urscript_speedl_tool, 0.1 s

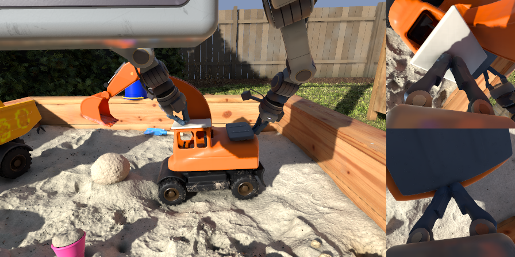R 210 238 738, -31 88 36, 11 -34 93, 0. L -33 190 702, 40 83 39, 75 -54 39, 0. Base. Camera 446, 0 30 95, 100 2 0

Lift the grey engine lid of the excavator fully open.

speedl(in_tool([0.044, 0.023, -0.040, 0.00, 0.00, 0.00]), a=5) # right
rq_move(255) # right
speedl(in_tool([0.000, 0.000, 0.000, 0.00, 0.00, 0.00]), a=5) # left
rq_move(255) # left
set_base([0.000, 0.000, 0.00])
